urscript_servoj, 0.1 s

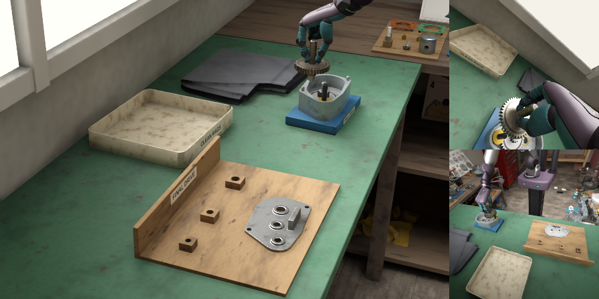R joints 33 27 18 112 42 8 -62, 548 -97 177, 3 1 -100, 100 4 3, 7, tips 14 35 124, 24 57 126, 6 57 125, -10 43 55, -22 42 51. Torso joints 690. Camera -77 1358 770, 45 -76 -47, -86 -51 1
servoj([0.5789, 0.4677, 0.3199, 1.9562, 0.7373, 0.1442, -1.0799])
rq_move(235)
set_thumb([0.014, 0.035, 0.124])
set_index([0.024, 0.057, 0.126])
set_middle([0.006, 0.057, 0.125])
set_ring([-0.010, 0.043, 0.055])
set_little([-0.022, 0.042, 0.051])
set_torso([0.690])

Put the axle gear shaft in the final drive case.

servoj([0.7199, 0.5070, 0.3433, 1.8986, 0.7691, 0.2004, -1.2003])
rq_move(255)
set_thumb([0.017, 0.056, 0.116])
set_index([0.022, 0.045, 0.122])
set_middle([0.006, 0.048, 0.121])
set_ring([-0.010, 0.043, 0.056])
set_little([-0.021, 0.041, 0.051])
